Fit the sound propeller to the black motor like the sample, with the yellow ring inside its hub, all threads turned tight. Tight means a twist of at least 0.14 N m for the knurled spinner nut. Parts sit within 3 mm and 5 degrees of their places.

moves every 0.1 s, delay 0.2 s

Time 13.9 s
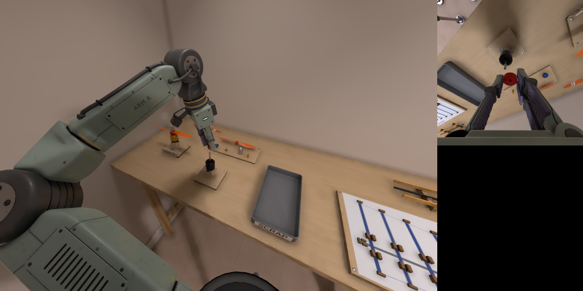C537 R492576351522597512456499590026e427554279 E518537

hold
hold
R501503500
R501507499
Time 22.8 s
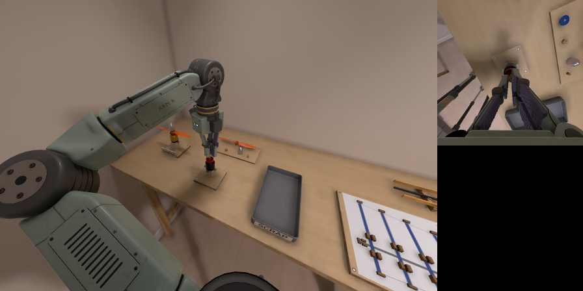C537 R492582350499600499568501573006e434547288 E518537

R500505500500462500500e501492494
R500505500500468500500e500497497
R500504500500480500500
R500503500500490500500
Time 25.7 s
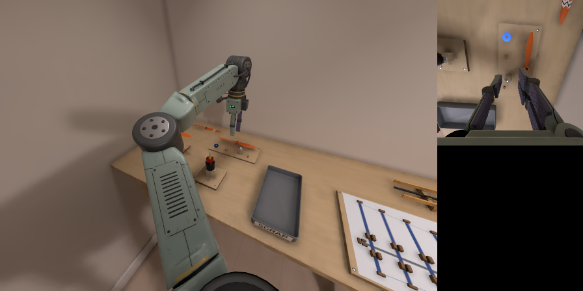C537 R520587395500600498541501591032e471550324 E518537

R507526512
R503517505
hold
R500502500
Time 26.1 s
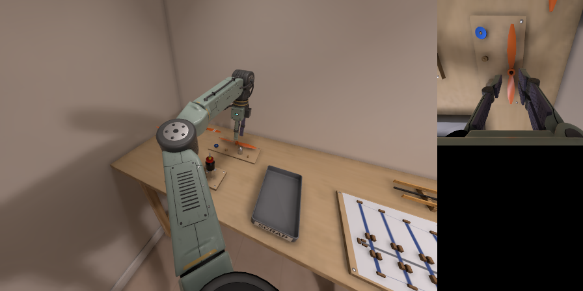C537 R524598402500600500544500590032e475557328 E518537

hold
hold
R500507500
R500514501500501500500
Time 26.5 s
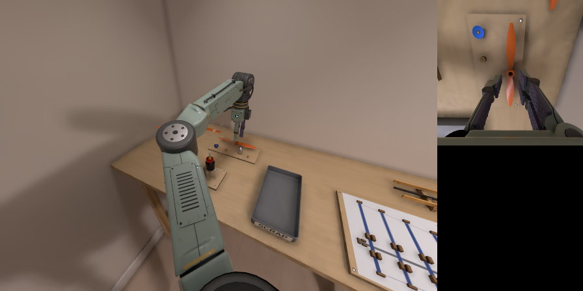C537 R524598402500600500544500590032e475557328 E518537

R499516501
R500514500e498502500
R500510500e498501499
R500507500
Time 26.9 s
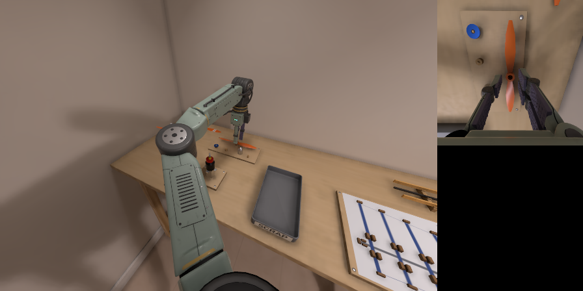C537 R524604402500600500545500590032e474559328 E518537

hold
hold
hold
R500500500500500500476
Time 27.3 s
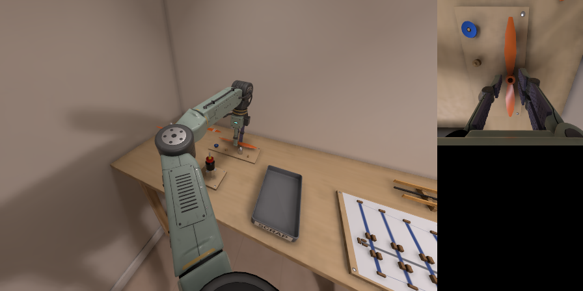C537 R524606402500600500544500590032e473560328 E518537

hold
hold
hold
hold
hold
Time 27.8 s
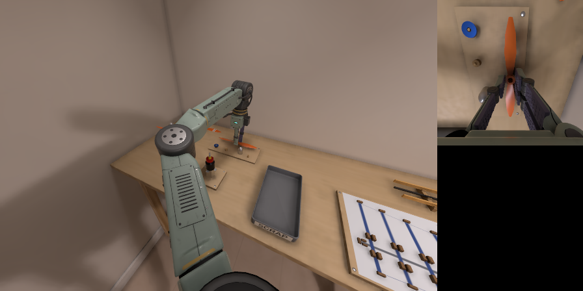C537 R524606402500600500544500590017e473560328 E518537

hold
hold
hold
hold
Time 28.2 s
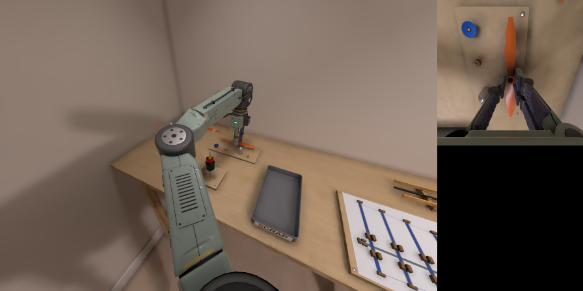C537 R524606402500600500544500590016e473560328 E518537

R499488499
R498475496
R494464490
R489459483e491478489
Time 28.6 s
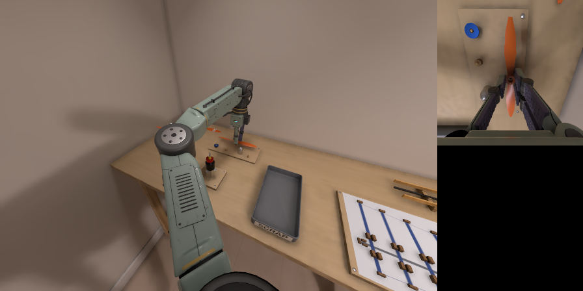C537 R523601401500600500545500590016e473558328 E518537

R484459476e483476484
R481463469e477479481
R478469463e470485477
R476476460e468488474
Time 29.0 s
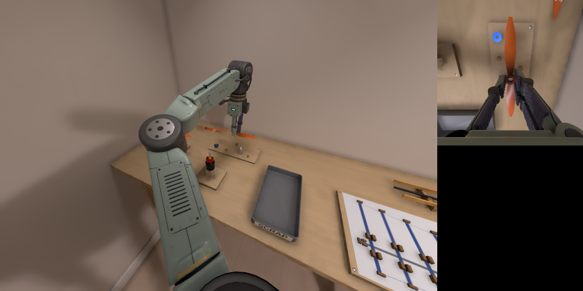C537 R517584391500600501544499590016e466549321 E518537

R475481459e468490472
R474485457e468493471
R473489455e466496467
R472493455e467499466
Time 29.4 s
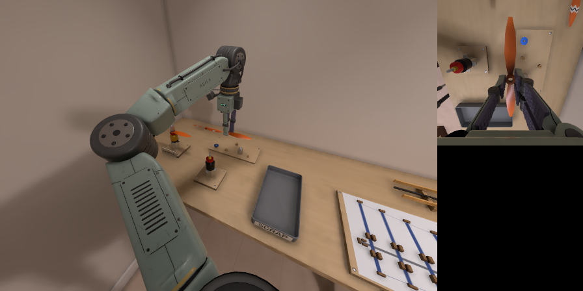C537 R507575373500600501545499590016e451544308 E518537

R473499457e470503466
R475504459498500500500e472506467
R482509470e479508476
R489511483e487508486
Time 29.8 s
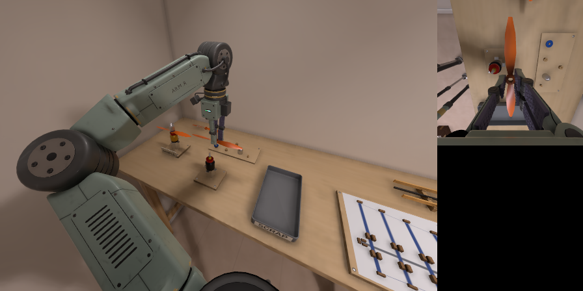C537 R495574355500600501544499590016e438545293 E518537

R496508493e494505494
R499503498
hold
hold
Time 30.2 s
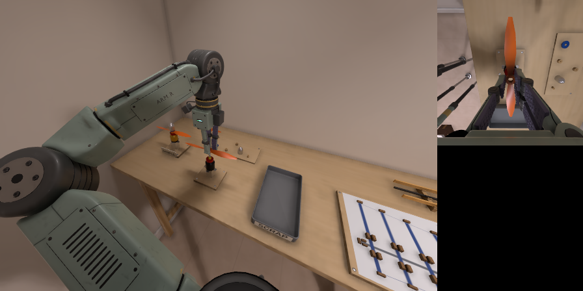C537 R493577350500600500544500590016e434547289 E518537

R500506500
R500512500
R500514500
R500511500
R500508500
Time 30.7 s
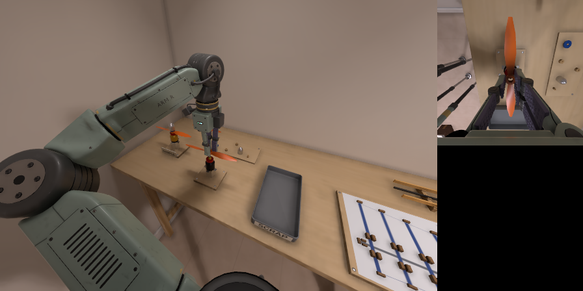C537 R493580350500600500545500590016e433549289 E518537

R499506500
R499506500
R500507500e498502498
R500509500500501500500e498501497
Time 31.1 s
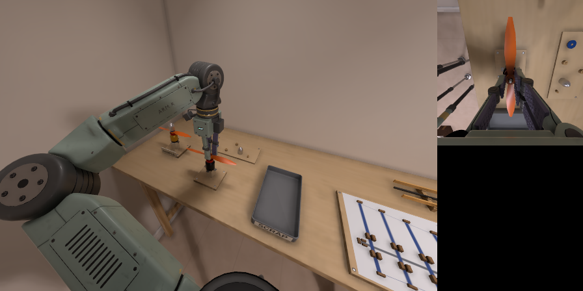C537 R492583350500600500545500590016e432551289 E518537

R500510500
hold
hold
R500502500
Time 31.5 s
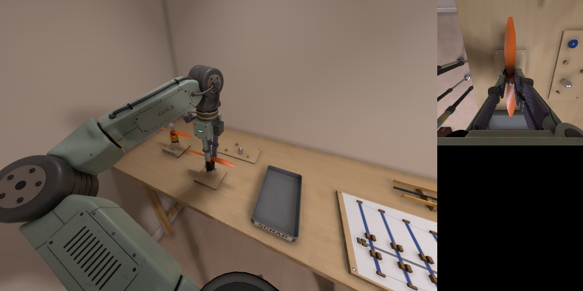C537 R493585350500600500545500589016e432551289 E518537

R500500500499500500510
R500499500
hold
hold
R500498500
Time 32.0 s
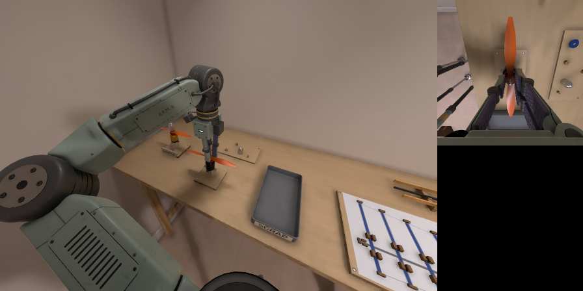C537 R493585350500600499545500589024e432551289 E518537

R500489500
R500480503500500500511
R502481518
R504488535e519491523
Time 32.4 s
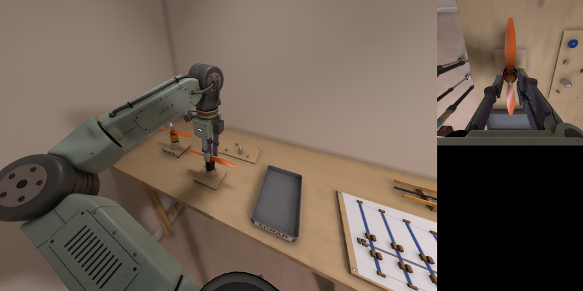C537 R493582350500600500545500589027e433549289 E518537

R505497546e523493528
R505502549e524499530
R505508550e525503531
R505513550e526506530
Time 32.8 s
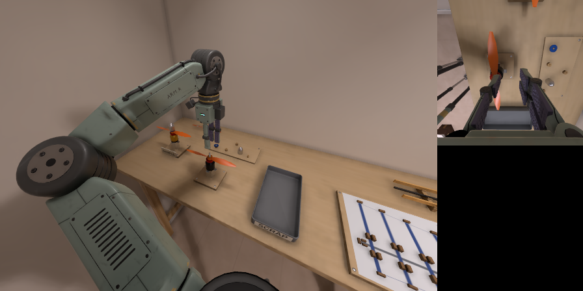C537 R494578365501600499545501589038e443547301 E518537

R505518548e526509529
R505523544e524512526
R504530537e518515521
R503534528
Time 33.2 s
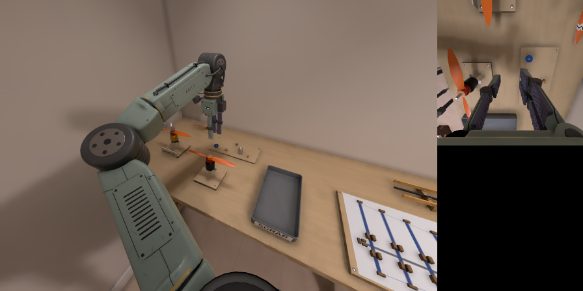C537 R496583386501600498545501589038e454551314 E518537

R501531517
R500523508
R500512502
hold
